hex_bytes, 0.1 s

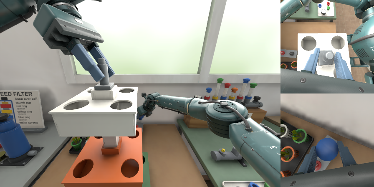R 1 376 579, -35 82 46, 79 0 61, 46. L -83 33 224, 56 82 -14, -24 0 -97, 35. Base. Head 0 20. Camera 502, 0 34 94, 100 0 0

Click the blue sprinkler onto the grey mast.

83277B7168258077BFAB580080080080080080095D800800800800800
